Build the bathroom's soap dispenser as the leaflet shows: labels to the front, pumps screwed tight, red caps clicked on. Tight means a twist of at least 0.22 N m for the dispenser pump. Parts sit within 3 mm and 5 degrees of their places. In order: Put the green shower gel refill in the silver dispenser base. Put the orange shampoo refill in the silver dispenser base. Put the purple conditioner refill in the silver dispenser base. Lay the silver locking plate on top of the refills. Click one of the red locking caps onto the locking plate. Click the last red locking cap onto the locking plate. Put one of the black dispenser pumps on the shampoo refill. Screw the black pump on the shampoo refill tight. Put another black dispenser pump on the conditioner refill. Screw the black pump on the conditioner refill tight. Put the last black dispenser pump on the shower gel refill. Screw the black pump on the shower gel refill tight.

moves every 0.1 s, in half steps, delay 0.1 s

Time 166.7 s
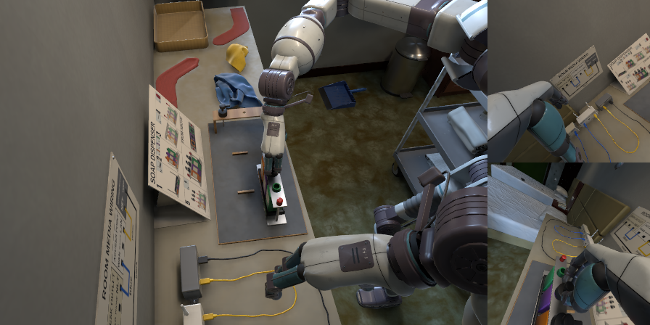C554 R523718407501600499481499402019t521537653i534576654m509577654e579646532 L531636291500600500600500498119t521513652i530370654m506370654e627647226

R505496498t500497500i500504500m500504500
R512494497502500501500t500499500i500503500m500503500
R519494491t500496500i500506500m500506500
R522498483t501499500i500503500m500502500
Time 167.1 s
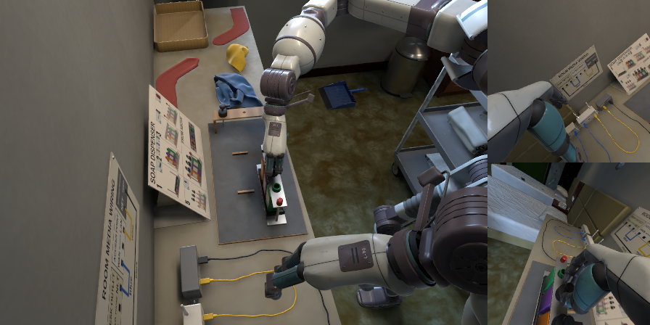C554 R525717407500600500481500402025t521535653i534580654m509581654e579645532 L531636291500600500600500498119t521513652i530370654m506370654e627647226

R524500469t501495500i500505500m500505500e488496488
R522502459t501498500i500502500m500502500e478496480
R509500449t500495500i500505500m500505500
R497502446500500500500t500498500i500502500m500501500
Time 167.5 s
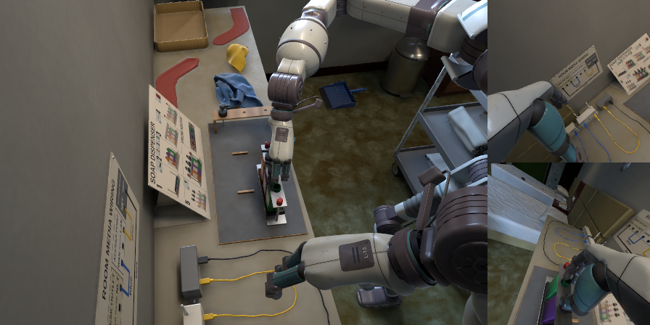C554 R529717399500600500481500402033t522531653i534585654m509585654e575645528 L531637291500600500600500498119t521513652i530370654m506370654e627647226

R475498452500504500500t500495500i500505500m500504500
R461500464500508500500t500498500i500502500m500502500
R450500479499510502500t500495500i500505500m500505500
R447500493499510502500t500493500i500506500m500507500e484496480
